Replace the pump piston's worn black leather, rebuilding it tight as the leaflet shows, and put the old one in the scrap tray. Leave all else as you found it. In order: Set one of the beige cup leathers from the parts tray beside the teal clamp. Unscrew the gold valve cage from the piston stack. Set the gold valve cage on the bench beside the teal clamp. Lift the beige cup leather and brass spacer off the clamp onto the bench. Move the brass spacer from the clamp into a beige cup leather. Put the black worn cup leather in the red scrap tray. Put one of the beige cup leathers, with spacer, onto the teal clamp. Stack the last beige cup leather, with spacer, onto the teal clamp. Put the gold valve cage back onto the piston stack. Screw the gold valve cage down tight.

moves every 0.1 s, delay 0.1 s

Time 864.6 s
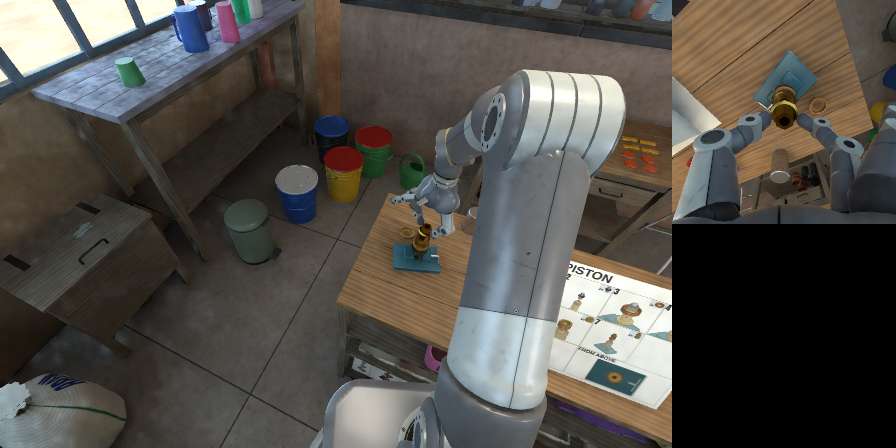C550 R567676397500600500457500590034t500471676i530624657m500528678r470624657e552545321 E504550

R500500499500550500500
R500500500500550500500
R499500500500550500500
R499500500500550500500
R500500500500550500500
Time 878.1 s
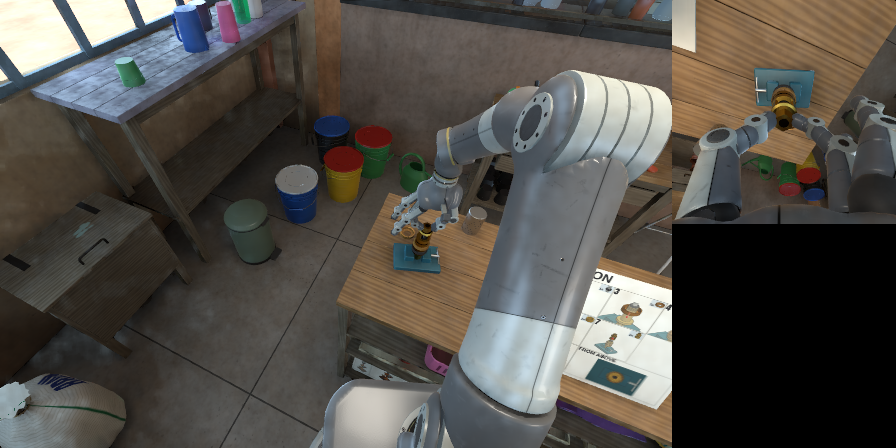C550 R567675397499600500400499502017t500479675i530595676m500519677r470595676e563545318 E504550

R501499501500449500500
R501499501500449500500
R501499501500449500500
R501499501500453500500t500522491m500467484
R500499500500471500500t500508497m500488496
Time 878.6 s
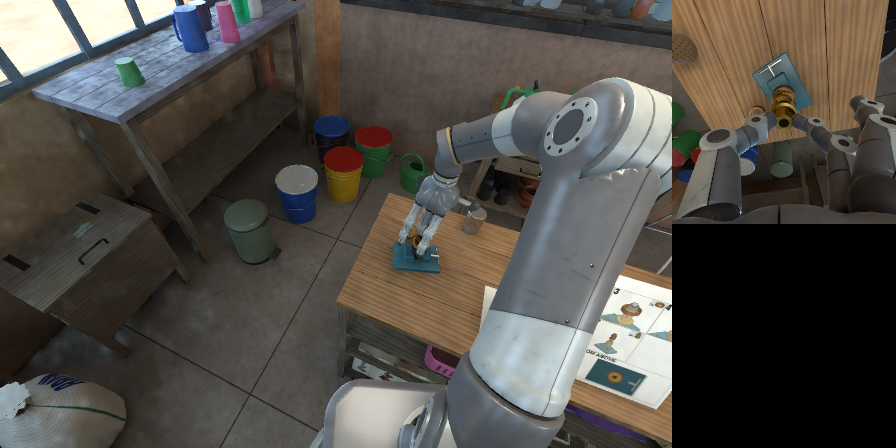C550 R567675397500600500443499418017t500479675i530595676m500519677r470595676e571547317 E504550

Rt500499500m500501500
Rt500498500m500502500
R500500500501504500500t500497500m500502500
R500500500500520500500t500496500m500503500
R500500499500537500500t500495500i500514493m500505500r500514493
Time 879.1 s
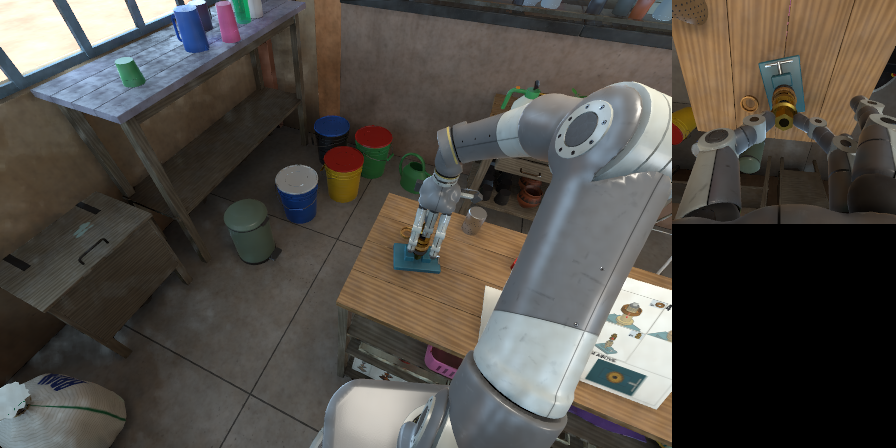C550 R568675397500600500464500407023t500476675i530595676m500522678r470595676e573548317 E504550

R500500500500544500500i500520489r500517491
R500500500500545500500i500520488r500517490
R500500500500544500500i500515489r500516489
R500500500500541500500i500510492r500513490
R500500500500525500500i500507494r500509493
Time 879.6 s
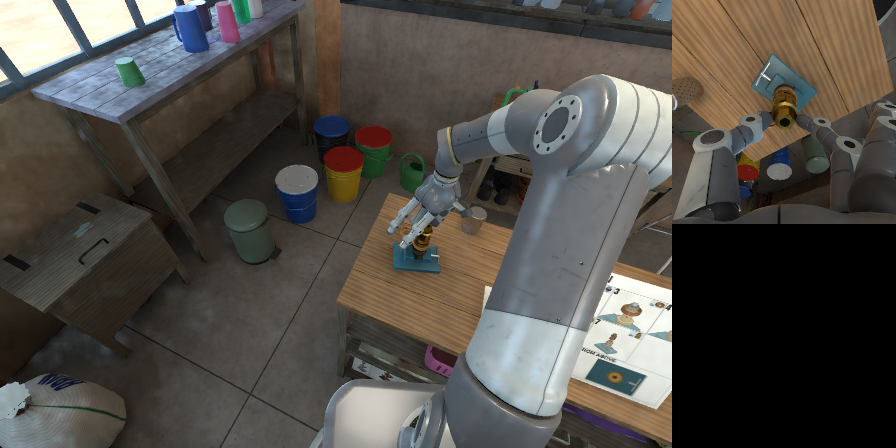C550 R567675397500600500408500460033t500471675i530617663m500527678r470615665e566546318 E504550

R500500500500508500500
Rt500499500r500502498
Rt500499501i500501499
Rt500503500i500501499m500497500
R500499499500500500500t500511500m500489500
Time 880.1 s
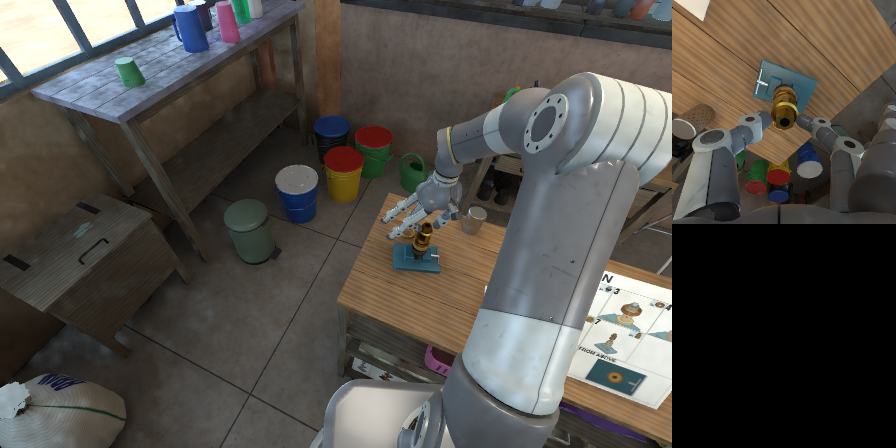C550 R567675397500600500402500482033t500470676i530624657m500527678r470624657e565545318 E504550

R500499499500501500500t500512500m500489500
Rt500502500m500496499
Rt500509496i500495504m500483493r500496504
Rt500520490i500493506m500467483r500493506
R500500500500499500500t500527486i500492506m500459476r500493506
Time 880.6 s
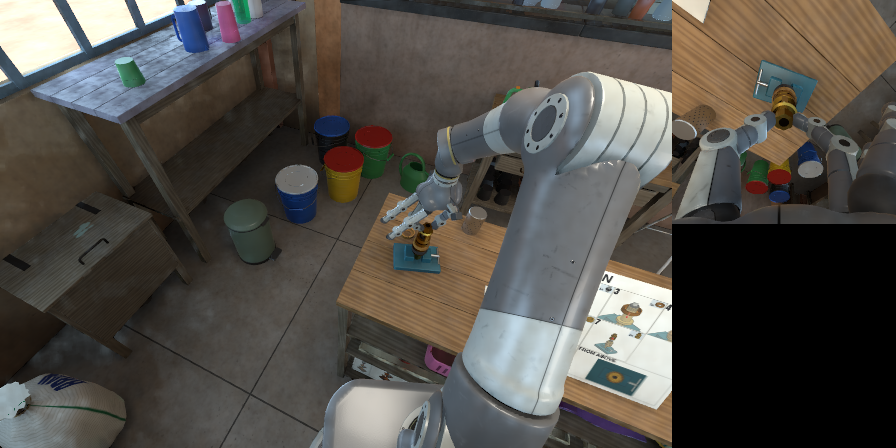C550 R567675397500600500401500483019t500478675i530622659m500520677r470623659e564545318 E504550

R500500500500491500500i500492506r500492506
R500499500500484500500t500528487i500492506m500457476r500492506
R501498500500488500500i500492505r500492506
R500497500i500492505r500492505
R500496500i500492505r500492505
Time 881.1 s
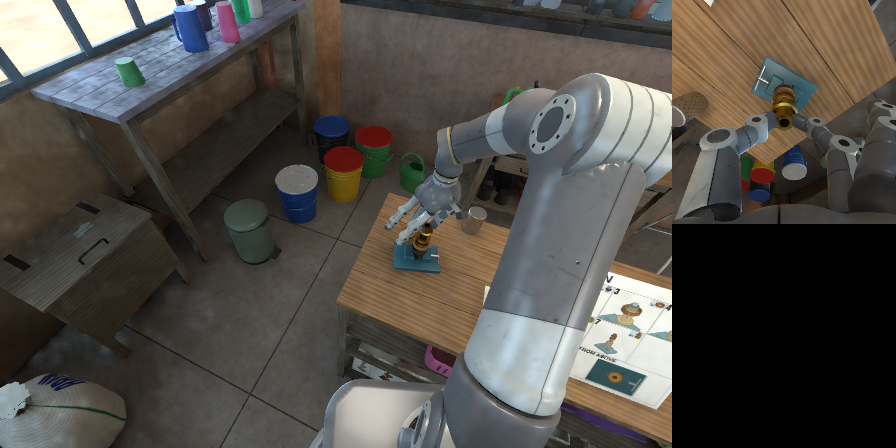C550 R567675397500600500406499467017t500479674i530609668m500520677r470610668e566546318 E504550

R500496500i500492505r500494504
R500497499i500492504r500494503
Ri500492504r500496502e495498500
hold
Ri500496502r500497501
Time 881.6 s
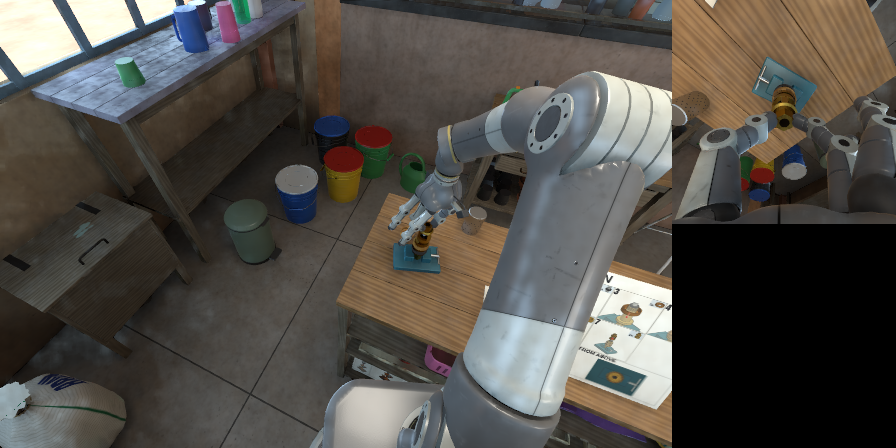C550 R567674397500600500406500467017t500479674i530598675m500520677r470601674e565545317 E504550

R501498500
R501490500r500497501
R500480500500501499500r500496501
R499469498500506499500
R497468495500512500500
